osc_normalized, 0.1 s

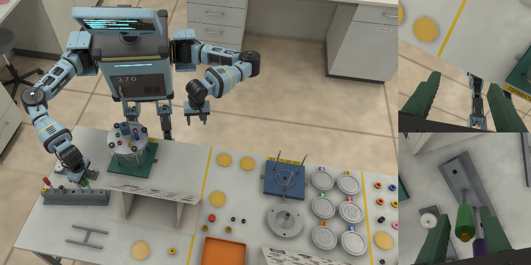R 571 -238 188, 0 0 -100, 95 -31 0, 38. L 388 279 339, 0 0 -100, 1 -100 0, 60. Base. Camera 1319 226 1539, -59 4 -81, 7 100 0

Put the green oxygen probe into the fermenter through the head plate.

[0.001, -0.002, -0.001, 0.000, 0.000, 0.000, 0.31, 0.000, 0.000, 0.000, 0.000, 0.000, 0.000, -0.09, 0.000, 0.000, 0.000]
